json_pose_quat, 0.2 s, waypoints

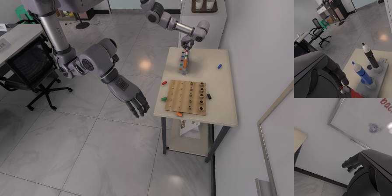R 380 -280 357, 0 0 -100, 100 0 0, 96, tips 15 -12 123, 26 105 124, 5 106 125, -16 106 122, -40 102 103. L 347 477 133, 0 0 -100, 96 -27 -1, 12, tips 15 -33 124, 22 -61 125, 5 -59 125, -11 -40 66, -27 -37 60. Base. Camera 658 -564 849, -38 51 -77, 87 49 -10
{"right": {"position": [0.380, -0.280, 0.357], "rotation": [0.001, 0.708, 0.707, -0.002], "gripper": 0.096, "thumb": [0.015, -0.012, 0.123], "index": [0.026, 0.105, 0.124], "middle": [0.005, 0.106, 0.125], "ring": [-0.016, 0.106, 0.122], "little": [-0.040, 0.102, 0.103]}, "left": {"position": [0.347, 0.477, 0.133], "rotation": [0.003, -0.797, -0.603, 0.001], "gripper": 0.012, "thumb": [0.015, -0.033, 0.124], "index": [0.022, -0.061, 0.125], "middle": [0.005, -0.059, 0.125], "ring": [-0.011, -0.040, 0.066], "little": [-0.027, -0.037, 0.060]}, "base": [0.000, 0.000, 0.000]}

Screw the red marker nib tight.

{"left": {"rotation": [0.003, -0.813, -0.582, 0.001], "gripper": 0.006, "thumb": [0.015, -0.036, 0.124], "index": [0.022, -0.058, 0.125], "middle": [0.005, -0.054, 0.125], "little": [-0.027, -0.037, 0.059]}}
